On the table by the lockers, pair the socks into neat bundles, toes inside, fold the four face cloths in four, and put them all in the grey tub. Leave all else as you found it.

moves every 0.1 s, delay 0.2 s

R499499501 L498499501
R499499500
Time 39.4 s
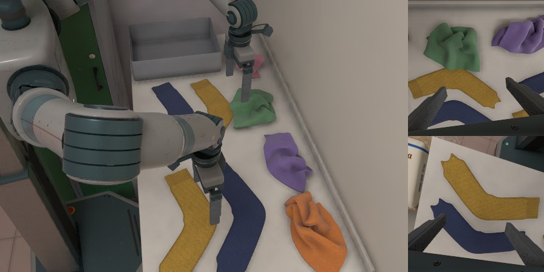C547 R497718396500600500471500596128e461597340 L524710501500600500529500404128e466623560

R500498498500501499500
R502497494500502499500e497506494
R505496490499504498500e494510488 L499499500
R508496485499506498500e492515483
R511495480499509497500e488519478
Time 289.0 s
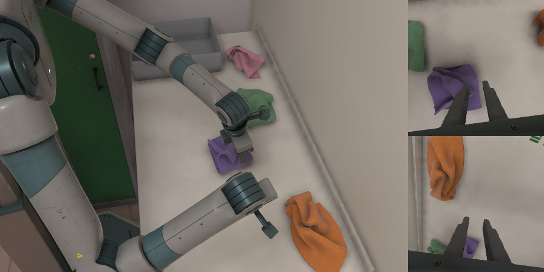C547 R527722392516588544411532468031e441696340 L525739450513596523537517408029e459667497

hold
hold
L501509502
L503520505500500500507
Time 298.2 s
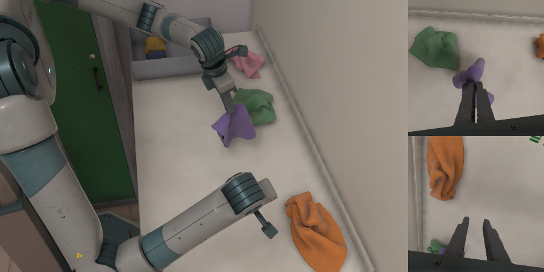C547 R527722392516588544411532468031e441696340 L517708471526596510538500407005e455664533

hold
hold
hold
hold
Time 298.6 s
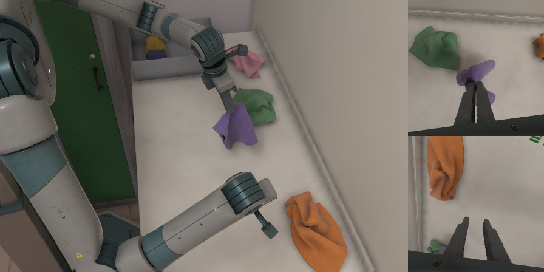C547 R527722392516588544411532468031e441696340 L517707471526596510538500407005e455664534

hold
hold
hold
hold
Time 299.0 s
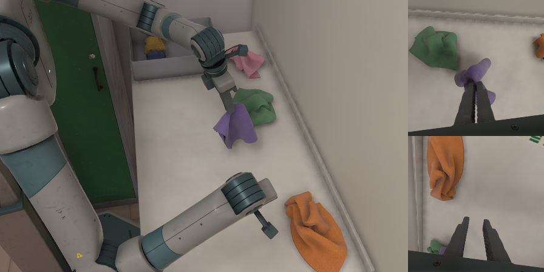C547 R527722392516588544411532468031e441696340 L517707471526596510538500407005e455664534

hold
hold
hold
hold
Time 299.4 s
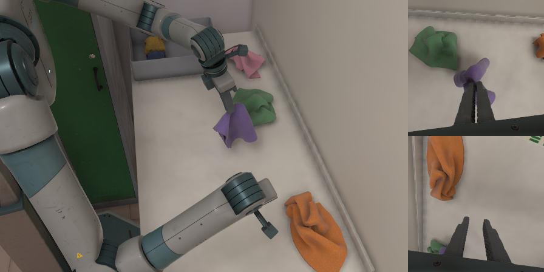C547 R527722392516588544411532468031e441696340 L517708471526596510538500407005e455664534

hold
hold
hold
hold
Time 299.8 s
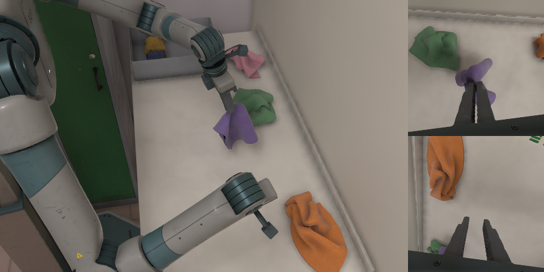C547 R527722392516588544411532468031e441696340 L517708471525596510538500407005e455664534

hold
hold
hold
hold
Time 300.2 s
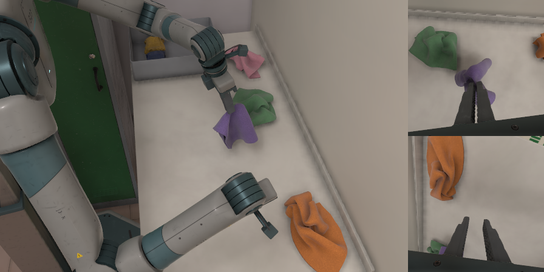C547 R527722392516588544411532468031e441696340 L517708471526596510538500407005e455664534

hold
hold
hold
hold
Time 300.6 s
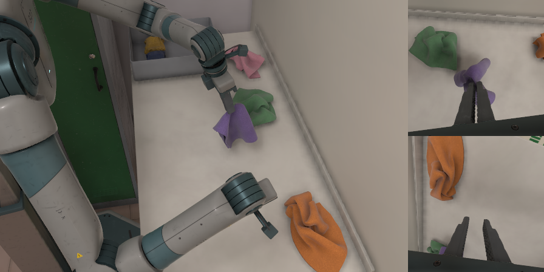C547 R527722392516588544411532468031e441696340 L517708471526596510538500407005e455664534

hold
hold
hold
hold
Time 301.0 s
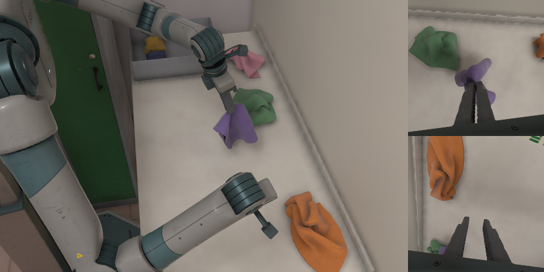C547 R527722392516588544411532468031e441696340 L517708471526596510538500407005e455664534

hold
hold
hold
hold
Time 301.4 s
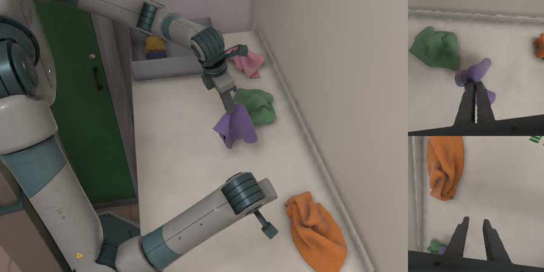C547 R527722392516588544411532468031e441696340 L517708471526596510538500407005e455664534

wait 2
L501498501502503501500
L503497500505506502500e512483499
L506495500508511504500e520471498
L509493501511515505500e523468494
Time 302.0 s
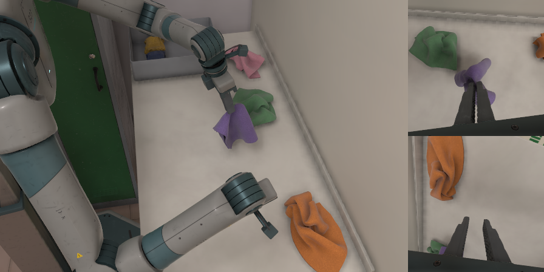C547 R527722392516588544411532468031e441696340 L517708471525596511537500407005e455663533

L510493502513517505500e522470489
L511493501513518505500e522468488
L511493500513518505500e522465488
L511493501513518505500e520468487
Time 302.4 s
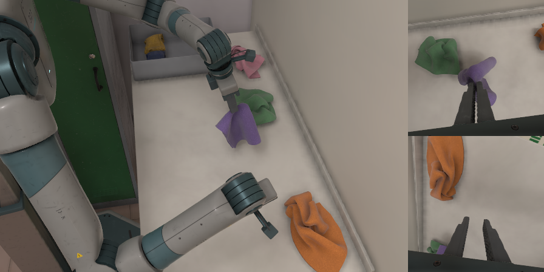C547 R527722392516588544411532468031e441696340 L520706471523596518523513403005e461654532

L511494501512519505500e517474485
L510494501512519505500
L510495500511519505500
L511495499511518504500
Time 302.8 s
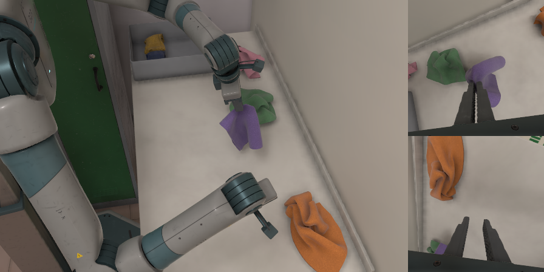C547 R527722392516588544411532468031e441696340 L524704471523593528501528404005e468644527

L511496499510518504500
L511497499510518503500
L510498500509519503495
L511498499508519503500
